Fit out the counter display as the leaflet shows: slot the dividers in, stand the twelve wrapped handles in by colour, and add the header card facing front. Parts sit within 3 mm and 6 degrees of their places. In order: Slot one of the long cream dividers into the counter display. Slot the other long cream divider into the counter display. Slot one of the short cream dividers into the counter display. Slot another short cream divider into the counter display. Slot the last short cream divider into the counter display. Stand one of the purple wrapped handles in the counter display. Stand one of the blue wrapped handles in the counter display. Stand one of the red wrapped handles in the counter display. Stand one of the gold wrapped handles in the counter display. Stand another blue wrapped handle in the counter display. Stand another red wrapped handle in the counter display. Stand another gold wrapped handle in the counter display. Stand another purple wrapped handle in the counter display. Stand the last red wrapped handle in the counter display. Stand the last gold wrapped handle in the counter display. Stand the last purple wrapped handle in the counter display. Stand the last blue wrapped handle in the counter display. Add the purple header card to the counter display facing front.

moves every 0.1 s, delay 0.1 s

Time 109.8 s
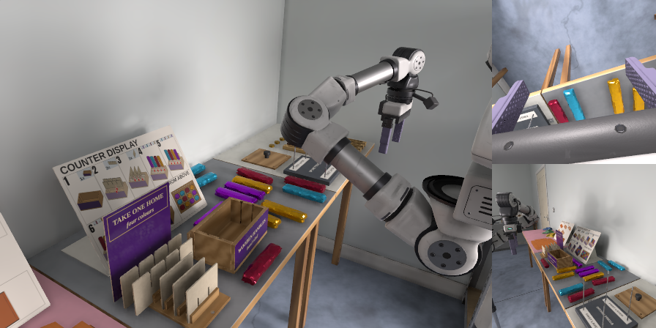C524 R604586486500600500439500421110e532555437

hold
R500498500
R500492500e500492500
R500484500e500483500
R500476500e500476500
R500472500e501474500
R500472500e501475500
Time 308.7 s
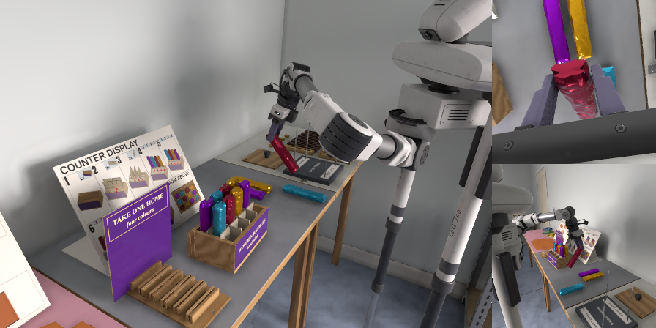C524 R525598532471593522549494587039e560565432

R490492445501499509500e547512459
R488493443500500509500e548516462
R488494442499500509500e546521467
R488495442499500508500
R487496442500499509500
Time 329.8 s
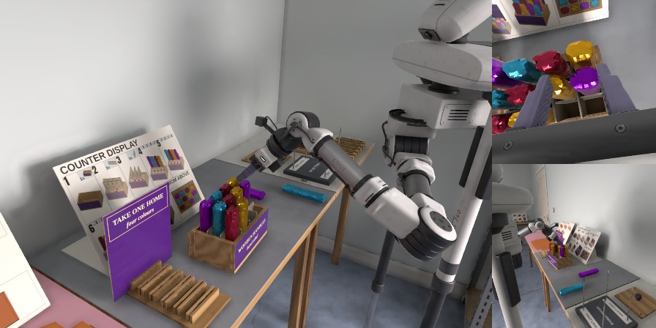C524 R500608483445580526547503588051e590600409

R492503554490501482500
R492505553490501482500
R491508551491500482500
R490511550491500482500
R489516548491500482500e445485555
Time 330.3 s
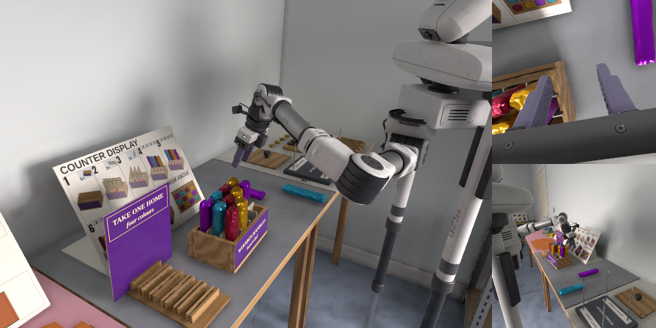C524 R496611510474596511548503588051e558580429

R488520547491501482500
R487525546491501481500
R487527544491501481500e462489565
R486529543491500482500e468490567
R486528542491500483500e473491572
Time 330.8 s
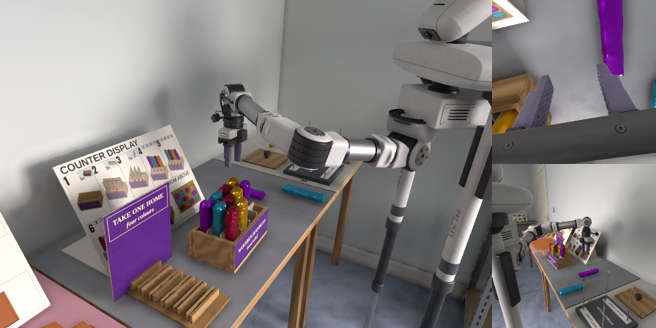C524 R490623533506600495550502587051e537575461

R485529542491501482500e477498580
R485526541491501483500e483506584
R487522536492500485500e490514580
R490518529494500488500e498515569
R494511516e499508543
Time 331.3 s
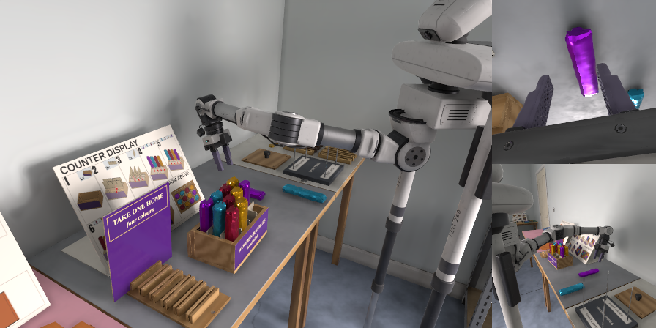C524 R484635552534592480550500586051e530579501

hold
hold
R500500499500500500500
hold
hold
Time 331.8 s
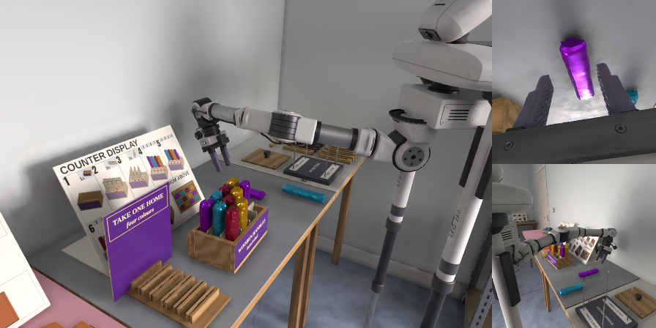C524 R484636553535591480551500586051e530579505

R502505499499500499500
R505511497498500498500
R508517496497500496500
R509519495497500495500
R509518496497501495500
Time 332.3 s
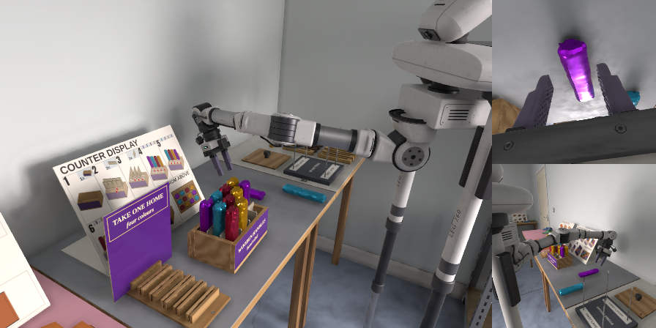C524 R486642552540589476551500586051e530583505

R507515497498501496500
R504508499
R501503499
hold
hold
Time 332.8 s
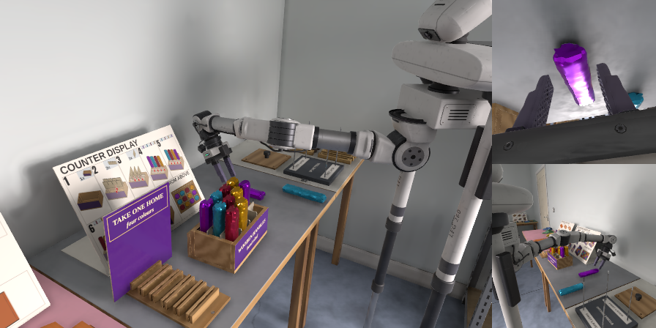C524 R488646551542587474551500586051e530585505

hold
R502507500500500499500
R503515499
R504520498
R503517497
R503511498
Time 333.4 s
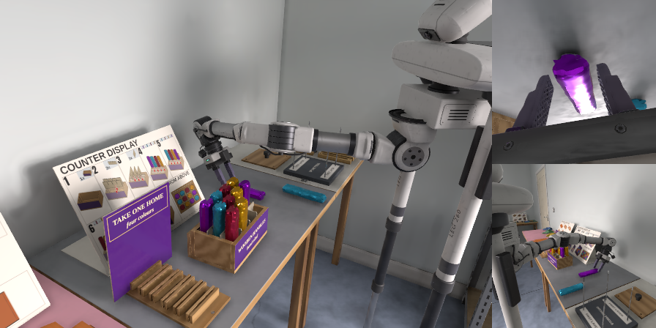C524 R489652550543586474551500586051e529589504

hold
hold
R500499500500500500496
hold
hold
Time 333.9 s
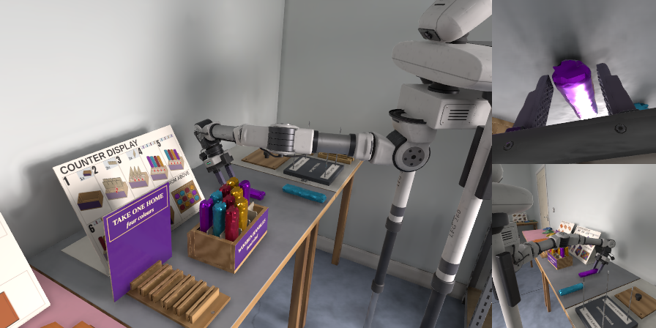C524 R490653550543587474551500586050e529589504

hold
R500500500500500500496
hold
R500500500500500500496
hold
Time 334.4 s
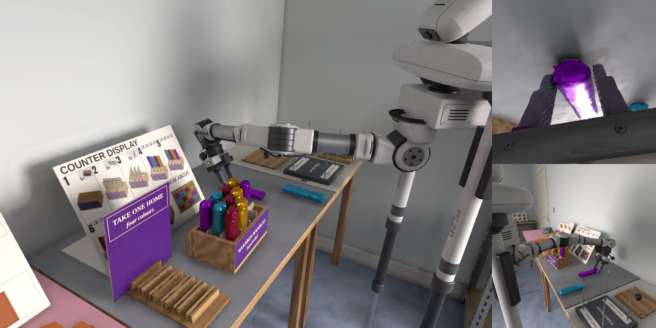C524 R490653550543587474551500586040e529589504

R500500500500500500496
hold
R500500500500500500496
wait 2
R501487498500500501500
R503473494501500503500e501473483
R506465486504499508500e503457462
R511465478506499511506
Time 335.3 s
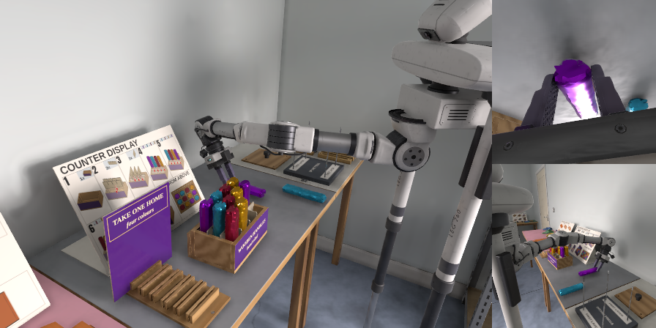C524 R490647549540588475552501586039e530580496

R514467471508499514500
R517466468509500516500e521465427
R518466466509499517500e528468428
R518466466509499517500e532478431
R517466466509499517500e534492433
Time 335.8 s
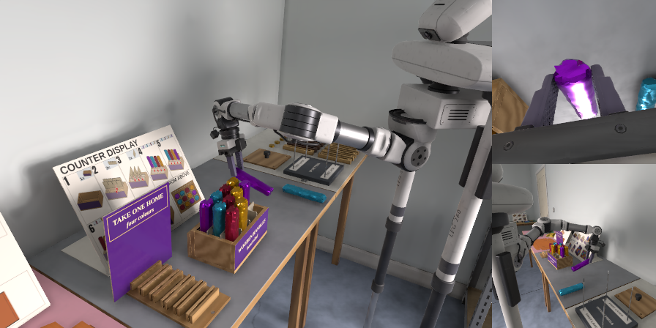C524 R498630534515598489550502587038e541562461

R516465466509499518500e538497436
R516465466509499518500e543495441
R517464466509500518500e545504444
R517464466509500517500e547511447
R516465465509499517500e551511452
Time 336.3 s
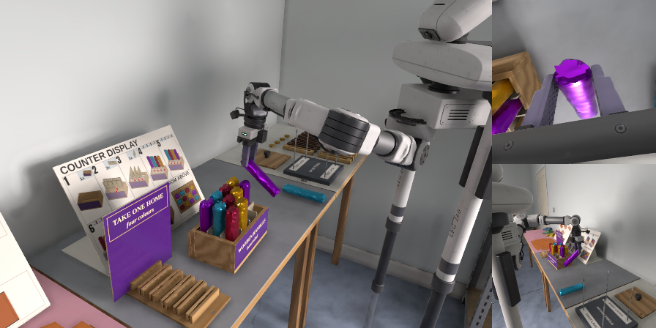C524 R506613516483598505549504587038e562563431

R516466465509499517500
R516468465509499517500
R513473463509499517500e562517464
R510479461509500517500e563526468
R506484460510500518500e562538473
